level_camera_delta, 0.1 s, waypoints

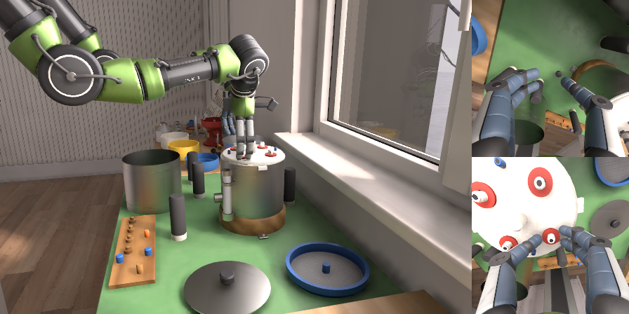R 14 240 831, 0 100 -3, 13 -3 -99, 26, tips 0 -21 145, 12 21 147, -12 23 147. L -4 249 1081, 0 100 0, 61 -1 -79, 33, tips 0 25 146, 12 -25 146, -12 -25 147. Base. Camera 452, 0 29 96, 100 1 0

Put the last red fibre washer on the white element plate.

R500484500500500500506t500496500i500501500m500501500 L501500500500500500501t500500500m500501500 B500500500
